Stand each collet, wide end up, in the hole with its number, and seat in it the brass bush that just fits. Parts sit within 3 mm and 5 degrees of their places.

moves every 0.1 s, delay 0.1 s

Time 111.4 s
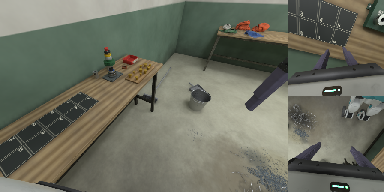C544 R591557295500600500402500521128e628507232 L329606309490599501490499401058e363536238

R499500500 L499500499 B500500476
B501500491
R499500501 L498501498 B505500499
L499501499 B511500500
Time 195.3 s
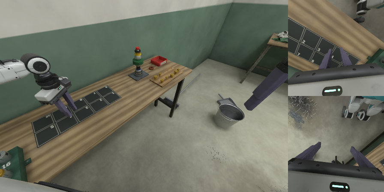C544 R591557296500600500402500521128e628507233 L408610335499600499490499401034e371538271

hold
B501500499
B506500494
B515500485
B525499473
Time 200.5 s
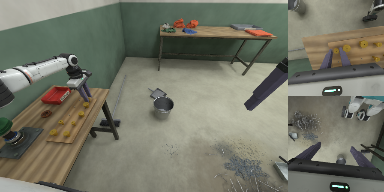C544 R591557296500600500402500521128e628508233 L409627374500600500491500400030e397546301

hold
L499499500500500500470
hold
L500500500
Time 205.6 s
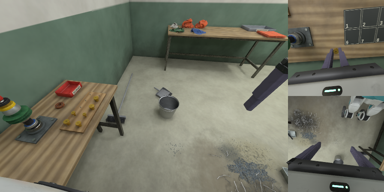C544 R591558296500600500402500521128e628508233 L330606271500600500490500400022e369535207

B444498551
L500499499 B440497555
R499500500 B436496559
B434496561
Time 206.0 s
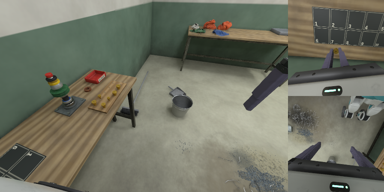C544 R591558296500600500402500521128e627508232 L330606271500600500490500400022e369535201

B433496562
B433496561
B435496559
B439497556
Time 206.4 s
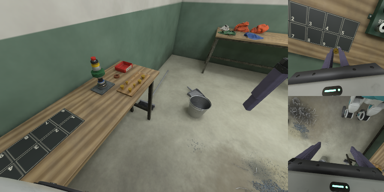C544 R591558296500600500402500521128e628508233 L330606272500600500490500400022e369535208

B443497553
B448498548
R501500500 B455498542
B463499535
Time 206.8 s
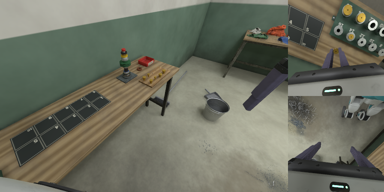C544 R591558296500600500402500521128e628508234 L330606272500600501490501400022e370535208

B471499527
R501501501 L501500502 B479500519
B488500511
L501500502
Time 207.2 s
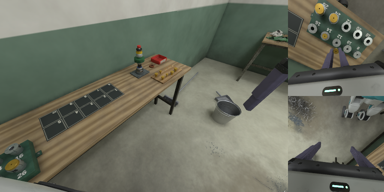C544 R591558296500600500402500521128e628508233 L330606272500600501490501400022e369535207

R501501501
hold
hold
hold
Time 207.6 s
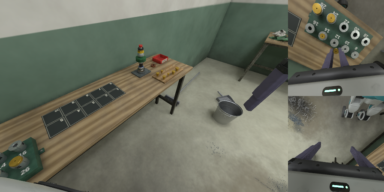C544 R591558296500600500402500521128e628508233 L330606272500600500490500400022e369535208

hold
hold
hold
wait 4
L509504502
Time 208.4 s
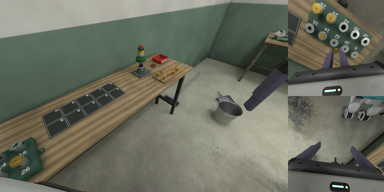C544 R591558296500600500402500521128e628508233 L330606272500600500490500400022e369535208

L517508503
L516509502
L510509501
L505509501
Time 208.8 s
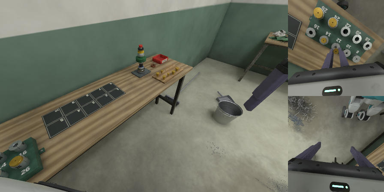C544 R591558296500600500402500521128e628508233 L336609273500600500490500400022e370535206

L501509501
L500508501
L500508500
L500511500
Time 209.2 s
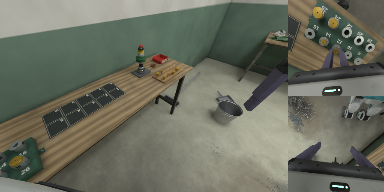C544 R591558296500600500402500521128e628508233 L337613273500600500490500400022e370536206

L500513500
L501512500
L501508500
L501505500
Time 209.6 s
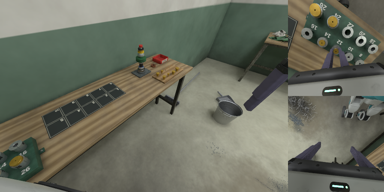C544 R591558296500600500402500521128e628508233 L336619273500600500490500400022e369536207

hold
hold
L501500500500500500510
hold
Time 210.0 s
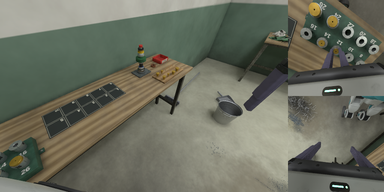C544 R591558296500600500402500521128e628508233 L337619273499600500490500400022e369536207

hold
hold
hold
hold
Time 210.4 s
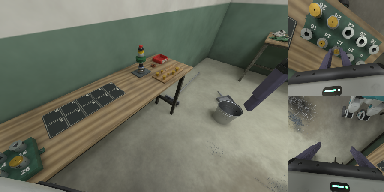C544 R591558296500600500402500521128e628508233 L337619273500600500490500400032e369536207

L500499500
L500491500
L501484501
L509483508e499500502
L519486517500500500509
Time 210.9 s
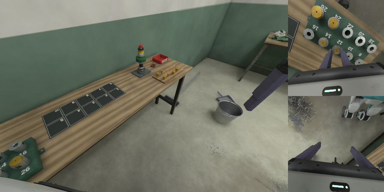C544 R591558296500600500402500521128e628508233 L340612276500600500490500400032e370536207

L529492527
L535497533
L538499536
L538500536500500499500e491504528
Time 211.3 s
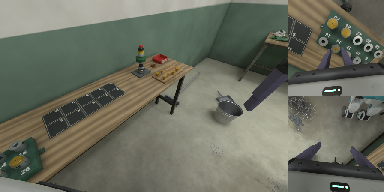C544 R591558296500600500402500521128e628508233 L353611288499600500490500400041e367535215

L538500535
L538500535
L539500536
L539500536
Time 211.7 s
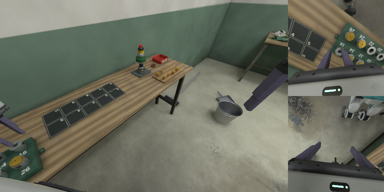C544 R591558296500600500402500521128e628508233 L370611304500600500491500400041e363536230

L538500535
L538500535
L538500536
L538500536
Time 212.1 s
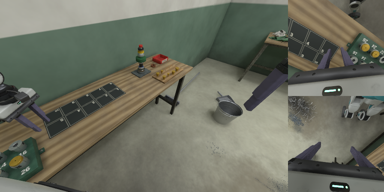C544 R591558296500600500402500521128e628508233 L389611322500600500490500400041e364536249

L538500535
L538500535
L536500534
L534500531e517499539
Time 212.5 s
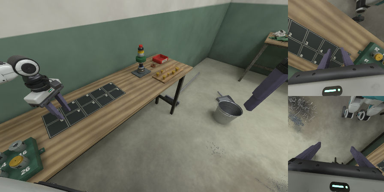C544 R591558296500600500402500521128e628508233 L404611336500600500490500400041e370538269

L526500524e514498529
L517500516e510499518
L508500507
hold
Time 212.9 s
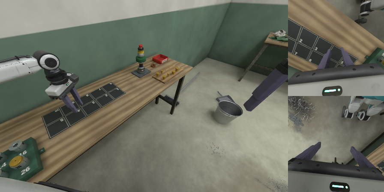C544 R591558296500600500402500521128e628508233 L412611343500600500490500400041e375537279

hold
hold
hold
B505500496
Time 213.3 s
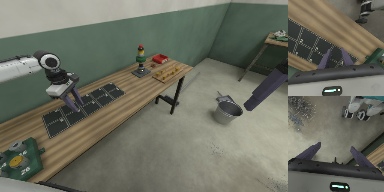C544 R591558296500600500402500521128e628508233 L412611343500600500490500400041e375537279

B513500490
B521500482
B529499475
R501500500 L501501501 B537499469
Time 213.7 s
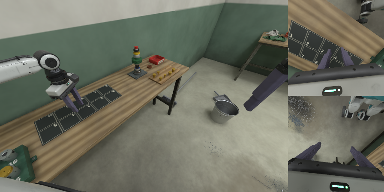C544 R591558296500600500402500521128e628508233 L412611343500600500490500400041e374537275

B545499463
B551498457
B556497453
R501501500 B560497449
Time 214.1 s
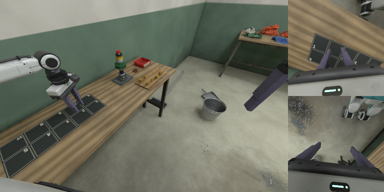C544 R591558295500600500402500521128e629508233 L413611343500600500490500400041e375537279

L501499501 B563497446
B566497444
B568496443
B568496443
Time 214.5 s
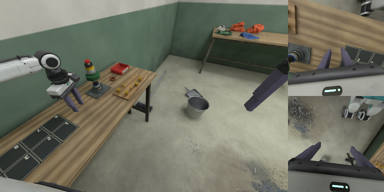C544 R591558295500600500402500521128e627508231 L413611344500600500490500400041e373537272

B567496443
L500500499 B565497445
B562497447
B558497451
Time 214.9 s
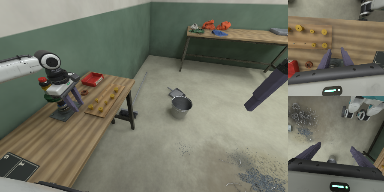C544 R591558295500600500402500521128e629508232 L413611343500600500490500400041e375537279

B553498455
B546498460
B540498466
B533499472
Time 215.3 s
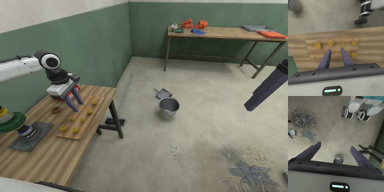C544 R591558295500600500402500521128e628508232 L413611343500600500490500400041e374537276

B525500479
L499500499 B517500486
R499499499 L498499498 B508500493
hold
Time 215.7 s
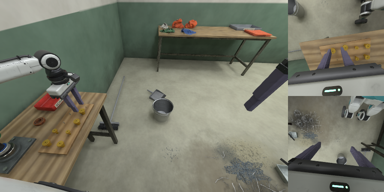C544 R591558295500600500402500521128e628508232 L412611343500600500490500400041e375537278

hold
L500500500
hold
hold
